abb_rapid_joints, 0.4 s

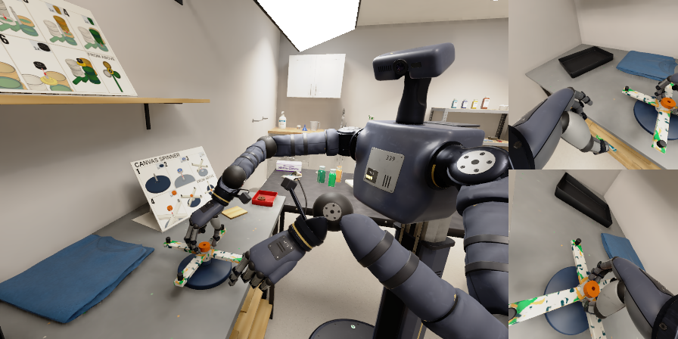R joints 82 28 -93 84 56 -57 51, 650 -78 90, 0 -1 -100, 96 27 0, 39, tips 15 20 124, 24 73 125, 7 74 125, -10 40 66, -22 39 59. L joints 40 37 -35 117 33 -82 77, 569 141 153, 17 -47 -87, -94 -34 0, 55, tips 15 1 125, 15 -94 125, 6 -44 74, -10 -40 66, -22 -39 60. Torso joints 714. Camera 694 555 512, -28 -92 -28, -96 28 2
T_ROB_R: MoveAbsJ [82.4,28.3,-92.6,84.3,55.7,-57.3,50.8], vmax, fine, tool0;
T_ROB_R: g_MoveTo 38.9;
T_ROB_R: Set_thumb [14.8,19.9,124.1];
T_ROB_R: Set_index [24.1,73.4,124.9];
T_ROB_R: Set_middle [6.8,74.1,125.5];
T_ROB_R: Set_ring [-9.8,40.0,65.7];
T_ROB_R: Set_little [-21.6,39.2,59.1];
T_ROB_L: MoveAbsJ [39.5,37.3,-35.4,117.4,32.6,-82.2,77.3], vmax, fine, tool0;
T_ROB_L: g_MoveTo 54.9;
T_ROB_L: Set_thumb [14.9,0.8,124.5];
T_ROB_L: Set_index [14.7,-94.3,125.5];
T_ROB_L: Set_middle [6.1,-43.8,73.8];
T_ROB_L: Set_ring [-10.1,-39.8,65.9];
T_ROB_L: Set_little [-21.6,-39.2,59.8];
Set_torso [714.4];

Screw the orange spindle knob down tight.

T_ROB_R: MoveAbsJ [80.6,29.6,-88.4,73.4,89.0,-48.1,-10.5], vmax, fine, tool0;
T_ROB_R: g_MoveTo 39.2;
T_ROB_R: Set_thumb [15.0,20.0,124.2];
T_ROB_R: Set_index [24.0,72.7,124.9];
T_ROB_R: Set_middle [7.0,73.4,125.5];
T_ROB_R: Set_ring [-9.8,40.0,65.6];
T_ROB_R: Set_little [-21.4,39.2,59.1];
T_ROB_L: MoveAbsJ [39.5,37.3,-35.4,117.4,32.6,-82.1,77.3], vmax, fine, tool0;
T_ROB_L: Set_thumb [15.0,1.1,124.4];
T_ROB_L: Set_index [14.8,-94.5,125.4];
T_ROB_L: Set_middle [6.1,-43.5,73.6];
T_ROB_L: Set_ring [-10.1,-39.9,66.0];
T_ROB_L: Set_little [-21.4,-39.2,59.9];
